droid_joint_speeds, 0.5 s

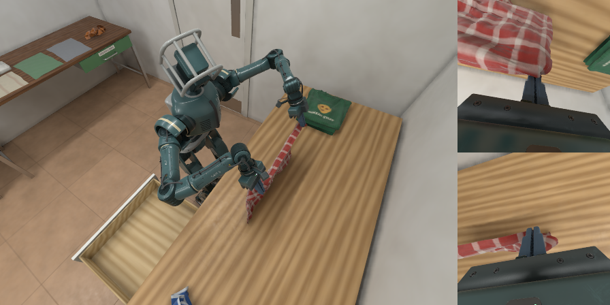R joints 96 48 -69 101 75 -96 50, 539 -236 1125, 48 -1 -87, -1 -100 0, 3. L joints 118 44 -98 100 88 -81 -124, 544 192 1125, 48 -1 -87, 0 100 -1, 2. Torso joints 377. Base. Camera 646 -590 1902, -34 46 -82, 84 55 -4

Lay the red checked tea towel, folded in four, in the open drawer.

[-0.18, 0.19, -0.01, 0.35, 0.02, 0.04, 0.17, 1.00, -0.10, 0.13, -0.04, 0.34, -0.07, 0.01, 0.21, 1.00, 0.000, 0.000, 0.000, 0.000]
